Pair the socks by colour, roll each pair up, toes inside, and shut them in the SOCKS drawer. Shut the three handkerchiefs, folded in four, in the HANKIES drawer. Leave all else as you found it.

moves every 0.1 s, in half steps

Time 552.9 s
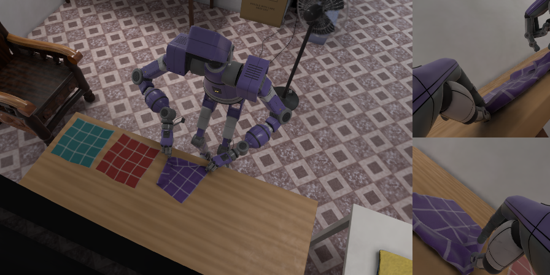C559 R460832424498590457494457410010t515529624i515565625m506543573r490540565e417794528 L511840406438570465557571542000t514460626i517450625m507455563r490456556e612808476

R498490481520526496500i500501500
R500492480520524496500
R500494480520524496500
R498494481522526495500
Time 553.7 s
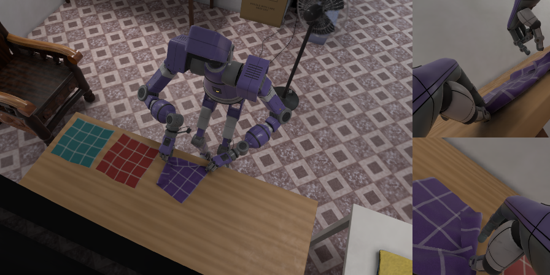C559 R459830417495599489456488411013t515527625i515566625m506543574r490540566e427803503 L511840406438571465557571542000t514460626i517450625m507455563r490456556e612808476

R499516483516524493500
R499524487513520494500
R499528492509514496500e513504485
R498528496505508498500
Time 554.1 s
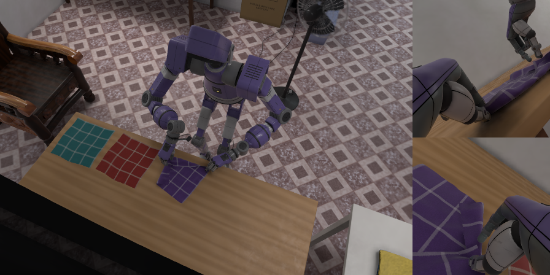C559 R459835415499600500443499418013t515527625i515566625m506543574r490540566e432805497 L511840406438571465557571542000t514460626i517450625m507455563r490456556e612808476

R499524498
R500514500
hold
hold
hold
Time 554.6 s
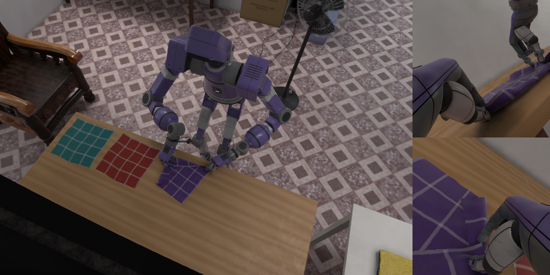C559 R459838415500600500442500419013t515527625i515566625m506543574r490540566e433806497 L511840406438571465557571542000t514460626i517450625m507455563r490456556e612808476

hold
Rt500506500i500496500
R503502501
Rt500506500i500496500
R502502504t500505500i500495500
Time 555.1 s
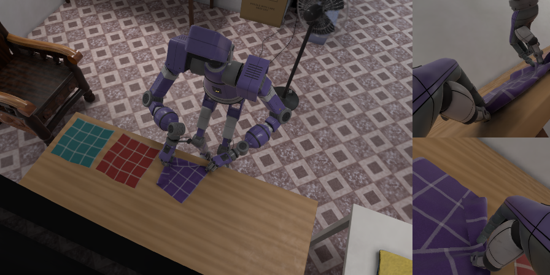C559 R459839415500600500442500418005t515533625i516562625m506543574r490540566e433806497 L511840406438570465557571542000t514460626i517450625m507455563r490456556e612808476

R502502504t500505500i500495500
R502502504t500505500i501495500
R503500503t500505500i501495500
Rt500505500i501495500
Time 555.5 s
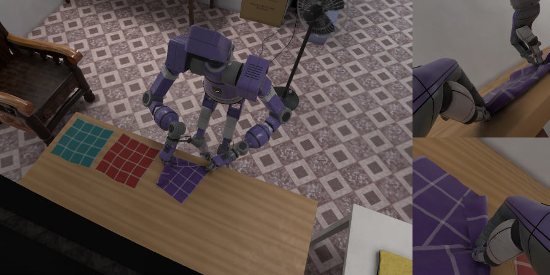C559 R460839416500600500442500418000t515539625i516556626m506543574r490540566e433806498 L511840406438570465557571542000t514460626i517450625m507455563r490456556e612808476

Rt499505500i500495500
Rt499506500i500495500
Rt500506499i501494498
Ri501496499
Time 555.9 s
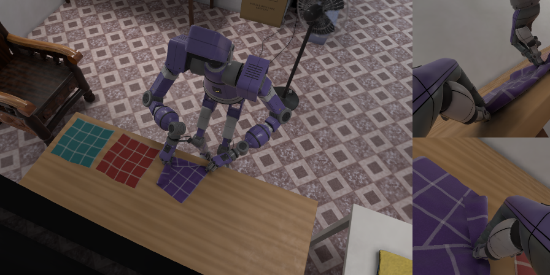C559 R460839416500600500442500418000t515540626i516553626m506543574r490540566e433806498 L511840406438570465557571542000t514460626i517450625m507455563r490456556e612808476

Rt501509497i502491498m500500499r500500499
Rt501514495i502487496m500500497r500500497
Rt501516494i502483494
Rm500500497r500500497
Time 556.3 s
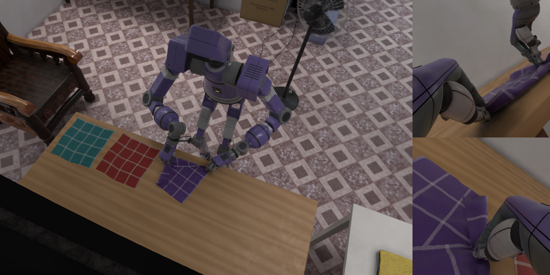C559 R460839416500600500442500418000t515541625i516553626m506543571r490540563e433806498 L511840406438570465557571542000t514460626i517450625m507455563r490456556e612808476

Rm500500497r500500497
Rm500500497r500500497
Rm500500497r500500497
Rm500500497r500501497
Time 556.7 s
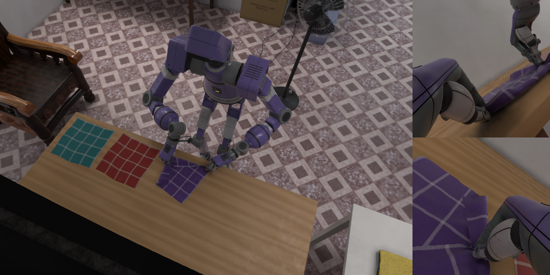C559 R460839416500600500442500418000t515541625i516553626m506543568r490540559e433806498 L511840406438570465557571542000t514460626i517450625m507455563r490456556e612808476

R500500500m500500497r500501497
R500494504497498499500m500500497 L496494495502500499500
R498484510494496496500r500501498 L494484492504498498500
R497474512493492494500m500501498 L492468486507498497500
